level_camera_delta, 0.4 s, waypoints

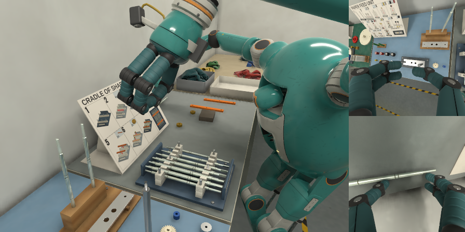R -112 520 1256, -31 93 -19, -30 -28 -91, 76, tips 0 -47 145, 12 46 147, -12 46 147. L -52 143 321, -49 86 -17, 30 35 89, 19, tips 0 18 129, 12 -17 131, -12 -17 130. Base. Camera 554, 0 43 90, 100 -1 0

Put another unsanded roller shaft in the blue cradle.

R527502488499500499501t500498500i500500500m500500500 L500500500500500500501t500500500i500500500m500500500 B500500500
